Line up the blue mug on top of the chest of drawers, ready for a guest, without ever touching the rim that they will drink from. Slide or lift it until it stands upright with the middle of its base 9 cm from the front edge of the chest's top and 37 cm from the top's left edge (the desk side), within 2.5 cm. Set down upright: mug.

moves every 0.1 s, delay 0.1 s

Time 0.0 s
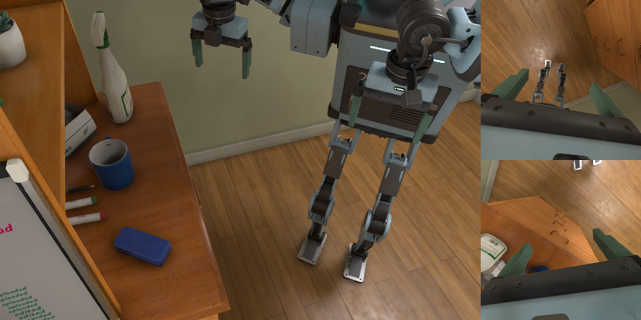C547 R488627443500600500592500460110e476589518 L567626388500600500409500540110e643585382

hold
R499502498502497501500
R496504495505493503500
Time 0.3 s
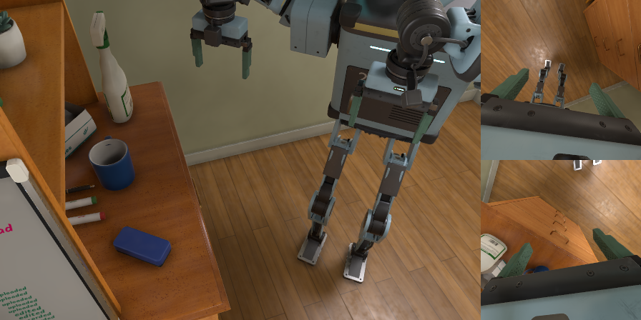C547 R488627443499600501592501462110e477588517 L567626388500600500409500540110e643585382

R493508491507490504500
R491511487509487505500
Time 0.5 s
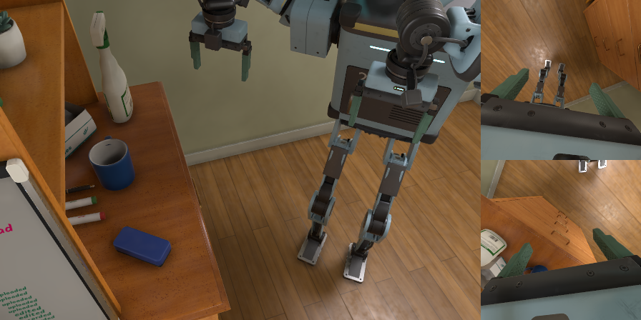C547 R486629441496600506595506469110e477586513 L567626388500600500409500540110e643585382

R490512485510485506500
R489512485511485506500
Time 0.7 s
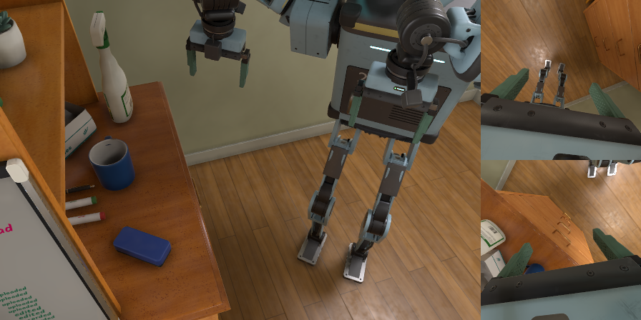C547 R485631438492599512597511477110e478584510 L567626388500600500409500540110e643585382

R489512485511485506500
R489512485510485506500
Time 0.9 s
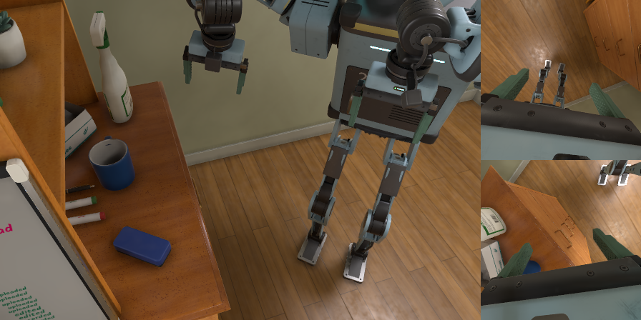C547 R482634434484597520598518493110e480580500 L567626388500600500409500540110e643585382

R488512484510485506500
R488512484510485506500
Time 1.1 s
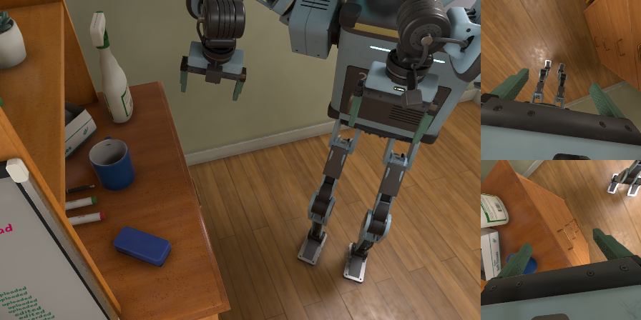C547 R479637431477594525597522506110e481579493 L567626388500600500408500540110e643585382

R488512484510485506500
R488512484511485506500
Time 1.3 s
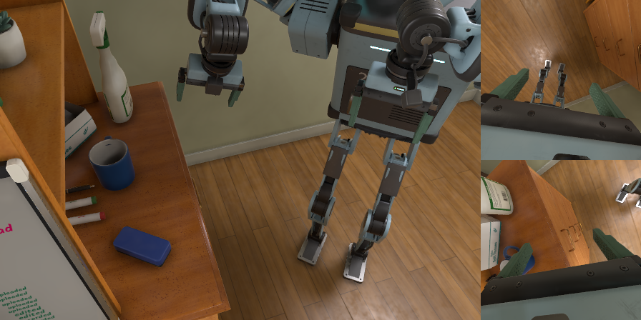C547 R477640427470591530595525519110e483578486 L567626388500600500409500540110e643585382

R488511484511485507500
R488511484510485507500
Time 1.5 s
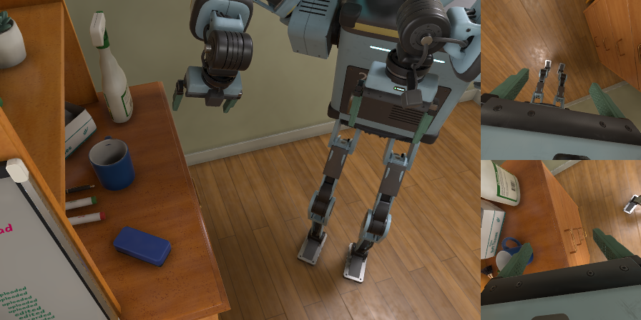C547 R475642424464587533592527529110e484578483 L567626388500600500409500540110e643585382

R488511484510485506500
R487512484511485506500e500514477
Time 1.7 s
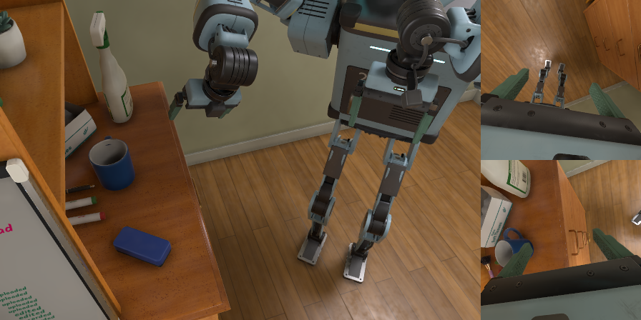C547 R472645420454582535585529544110e487579474 L567626388500600500408500540110e643585382

R486511484510485506500e498517479
R486512484510485506500e501513481
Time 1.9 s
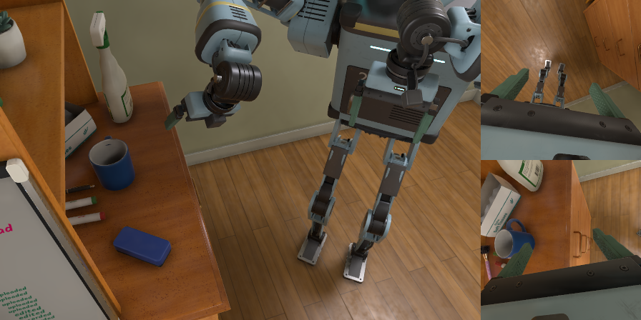C547 R469647416446576536578529556110e486583469 L567626388500600500409500540110e643585382

R487511484510485506500e502512482
R487510483510485506500e499517483
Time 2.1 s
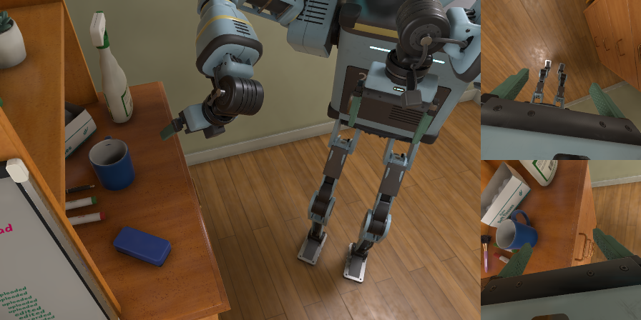C547 R466650412439571535569527567110e487585465 L567625388500600500409500540110e643585382

R486511484511485506500e497520485
R485511484511485506500e496521488
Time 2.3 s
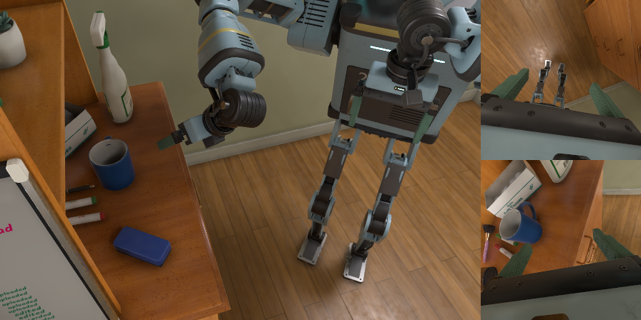C547 R463652409432565533560524576110e486590462 L567625388500600500409500540110e643585382

R484511484511485506500e495522489
R484511484510485506500e495520492
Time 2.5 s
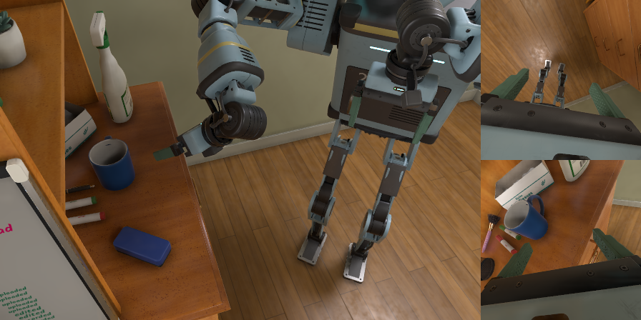C547 R459655405425559530550520584110e485595459 L567626388500600500408500540110e643585382

R484510485510485506500e497517493 Le500500500
R483512487511485506500e497516495
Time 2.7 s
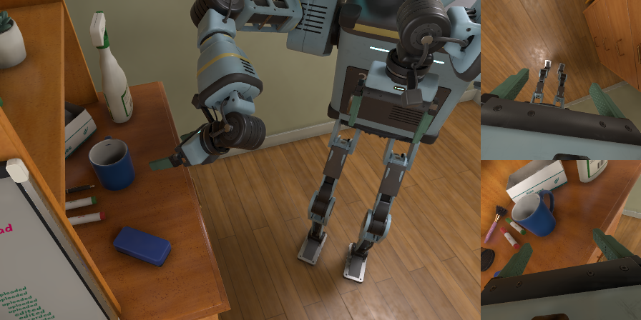C547 R456658402420554526539515591110e485599457 L567626388500600500408500540110e643586382

R482507488510485506500e498508499
R482508492511485506500
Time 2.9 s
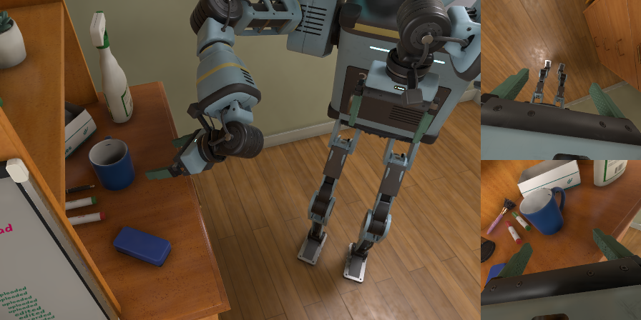C547 R452659399415548520528509596110e484601457 L567625388500600500409500540110e643585382

R486505495509487505500
R491501497507490504500
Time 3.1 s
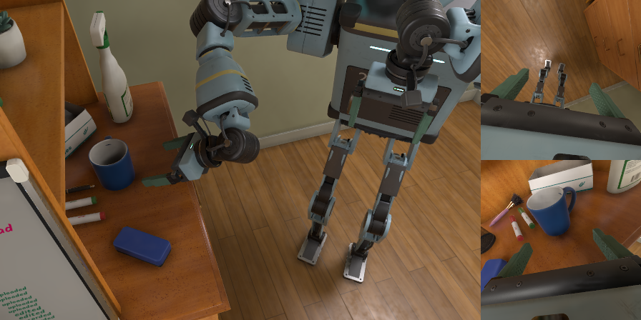C547 R449660397411543515518503598110e484601457 L567626388500600500409500540110e643585382

R495501499504494502500
R498501500501497501500
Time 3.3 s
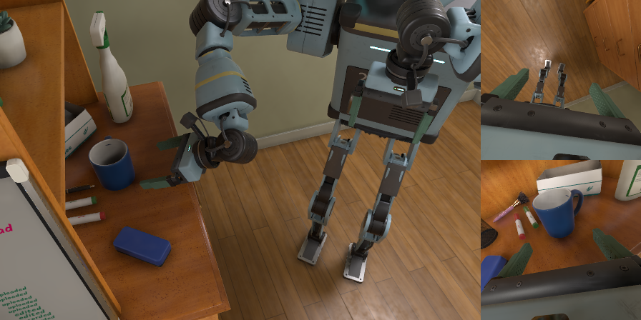C547 R447661397410541512513500599110e484601457 L567626388500600500409500540110e643585382

hold
hold
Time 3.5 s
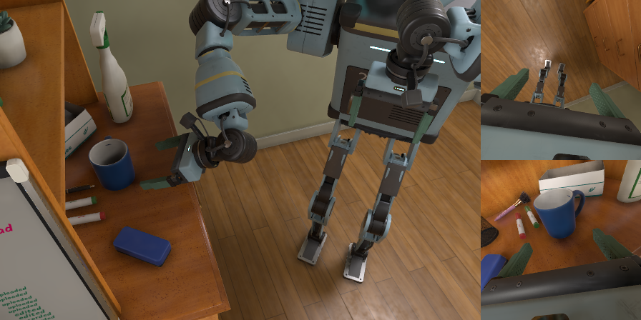C547 R447661397409541511512500599110e484601458 L567626388500600500409500540110e643585382

R480501503
R460503505
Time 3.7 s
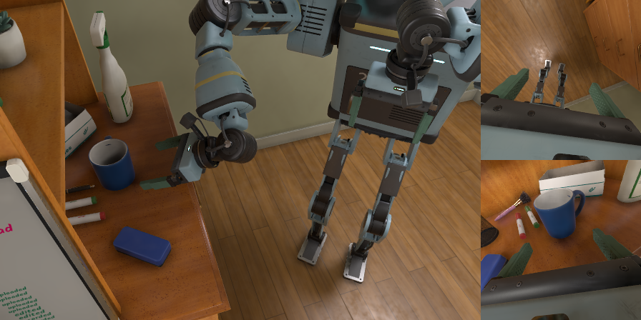C547 R444661397409541511512500599110e483601459 L567626388500600500409500540110e643585382

R451505507
R453506507
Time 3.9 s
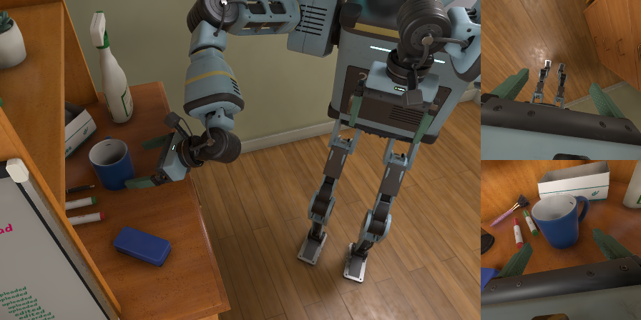C547 R433662399409541511512500599110e481603461 L567626388500600500409500540110e643585382

R465504505
R479502503
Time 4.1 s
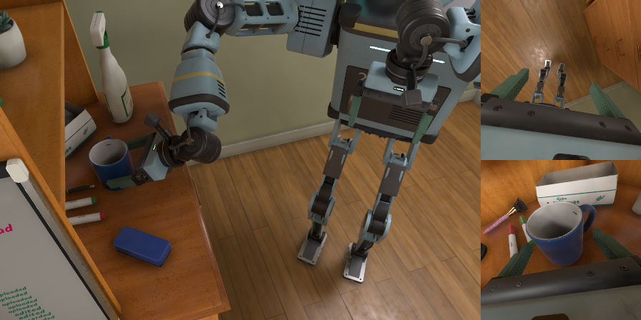C547 R425663400409541511512500599110e480605462 L567626388500600500408500540110e643585382

R491501501
R497501500
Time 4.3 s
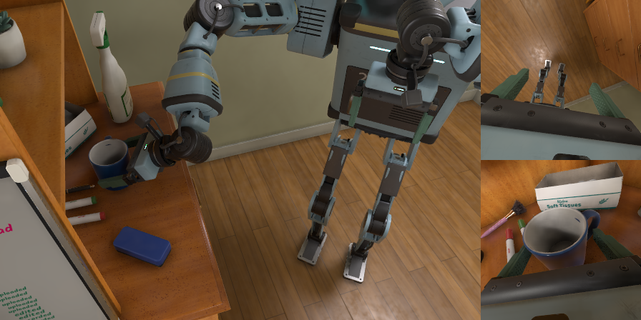C547 R423663400409541511512500599110e479605463 L567626388500600500408500540110e643585382

hold
R500500500501500500460
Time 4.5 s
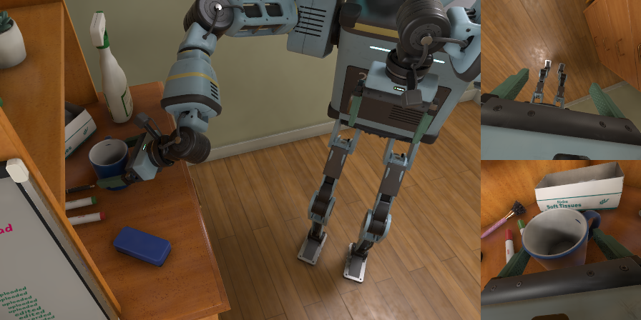C547 R422663400409541511512500599110e479605462 L567626388500600500409500540110e643585382

R501500500500500500460
R501500500500500500466
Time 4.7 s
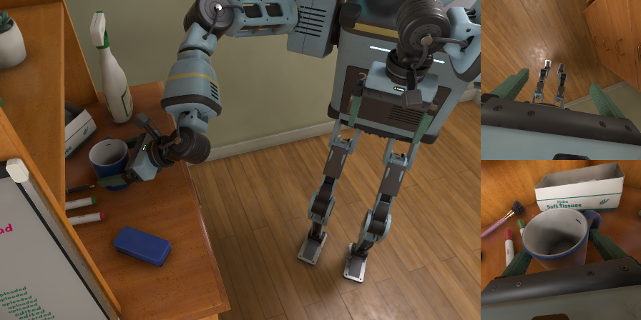C547 R422663400409541511512500599094e479606462 L567626388500600500409500540110e643585382

hold
R500498500
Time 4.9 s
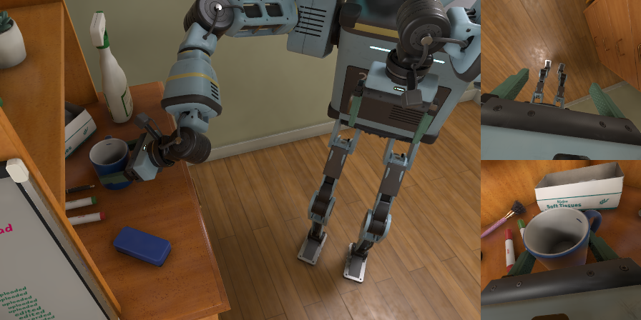C547 R423663400409541511512500599085e479605462 L567626388500600500409500540110e643585382

R501493500e498500504
R502488501e498497505
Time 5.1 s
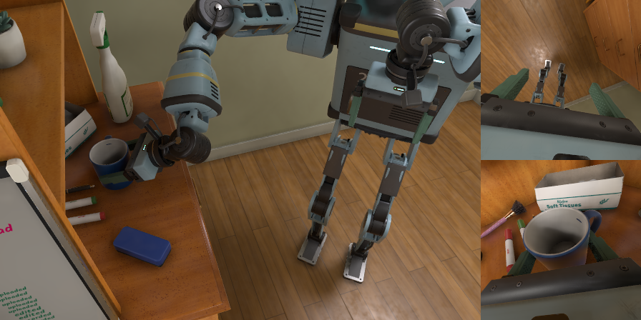C547 R423663400409541511512500599085e479605462 L567626388500600500409500540110e643585382

R502490501
R502495501
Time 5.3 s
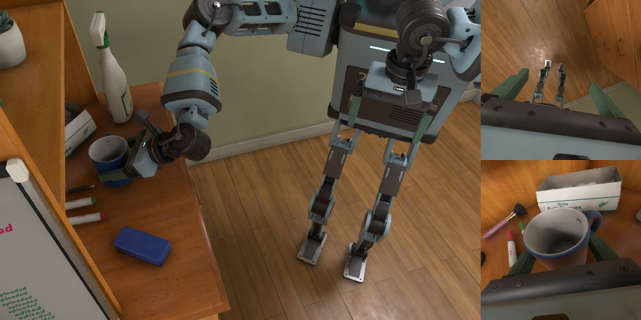C547 R423660400409541511512500599085e479605464 L567626388500600500409500540110e643585382

hold
hold
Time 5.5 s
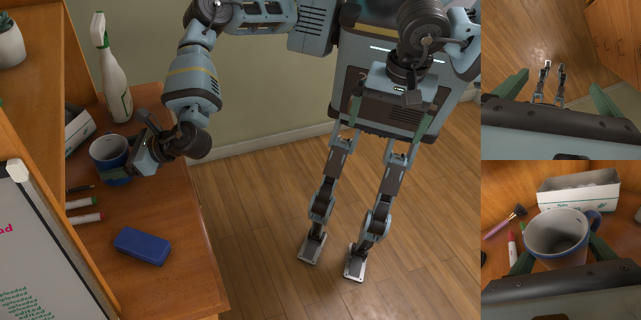C547 R423660400409541511512500599085e479604464 L567626388500600500408500540110e643585382

R510499503
R522499507
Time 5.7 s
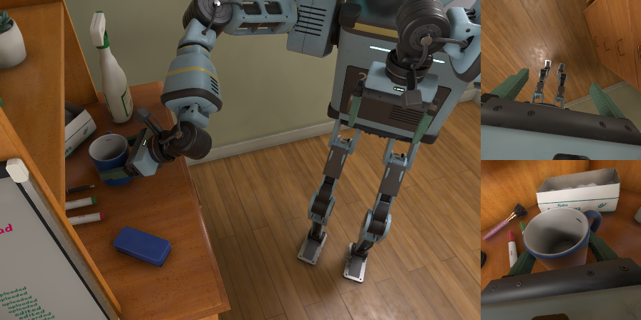C547 R425660401409541511512500599085e479604464 L567626388500600500408500540110e643585382

R532499511
R535502513
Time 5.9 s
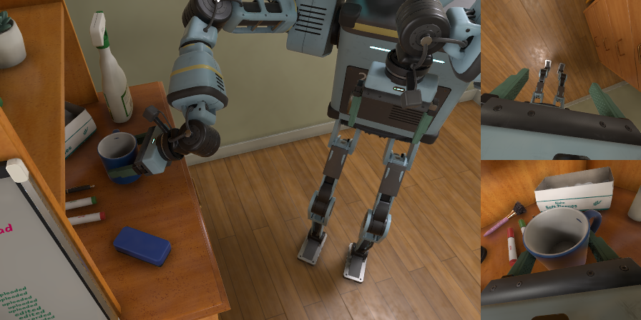C547 R431660403409541511512500599085e478602466 L567626388500600500408500540110e643585382

R527505509
R515507505
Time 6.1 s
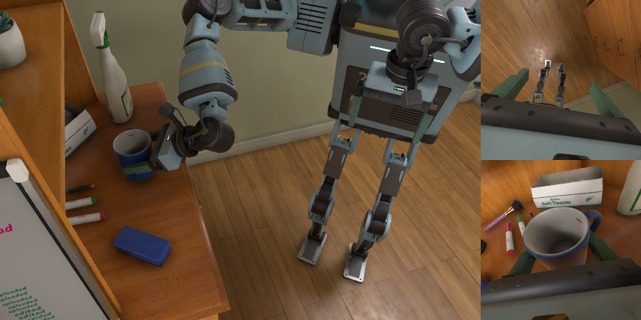C547 R438661406409541511512500599085e478601467 L567626388500600500408500540110e643585382

R506507502
R502506500500500500516
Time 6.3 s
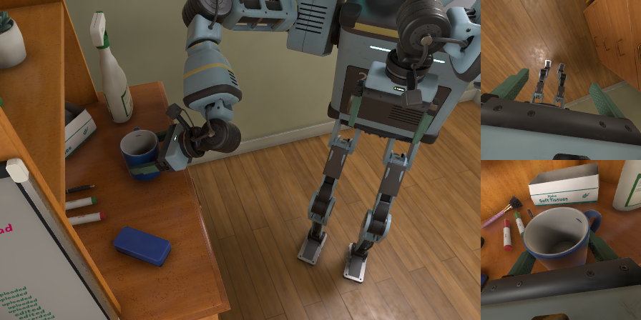C547 R439663406409541511512500599085e478601466 L567626388500600500409500540110e643585382

R501503500
hold
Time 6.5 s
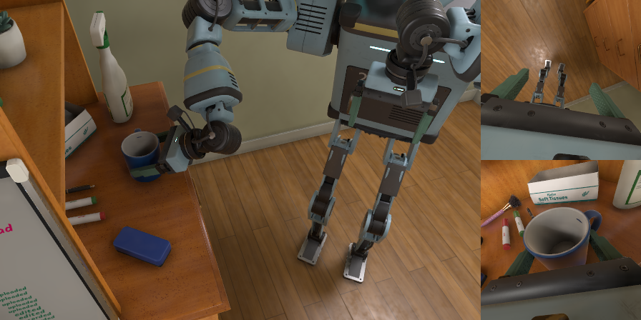C547 R439663406409541511512500599099e478602466 L567626388500600500409500540110e643585382

hold
hold
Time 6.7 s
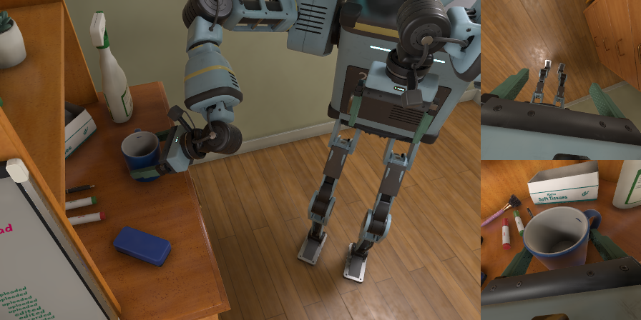C547 R439663406409541511512500599101e479602466 L567626388500600500409500540110e643585382

hold
hold
R509496499500500500509
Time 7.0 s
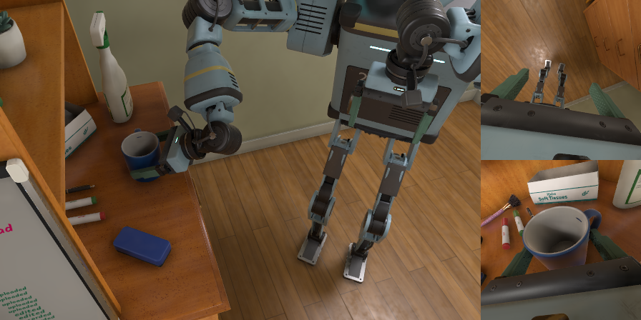C547 R439663406409541511512500599101e479602466 L567626388500600500409500540110e643585382

R519492497
R531486495
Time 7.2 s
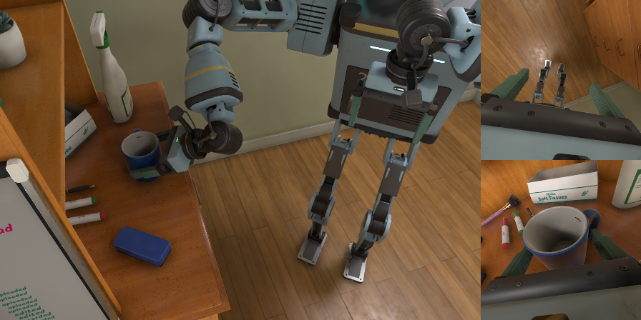C547 R442662406409541511512500599110e479600465 L567626388500600500408500540110e643585382

R540483494
R543480493e511489488
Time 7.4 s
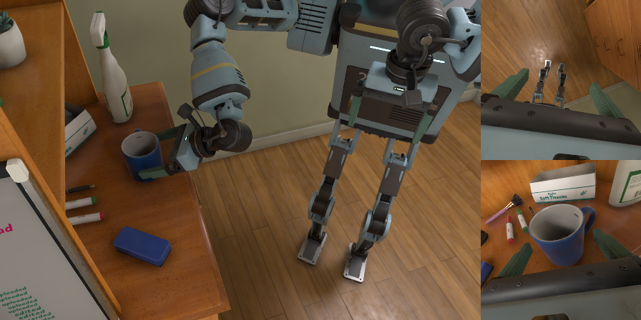C547 R449659405409541511512500599110e482598463 L567626388500600500408500540110e643585382

R541480494e511491488
R531484496
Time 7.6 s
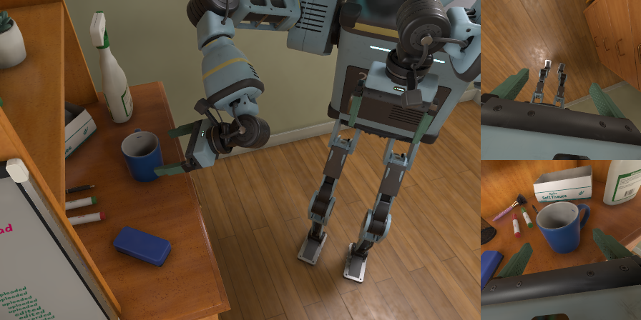C547 R459655404409541511511500599110e484596461 L567626388500600500409500540110e643585382

R520489497e505496495
R509495499e501502497
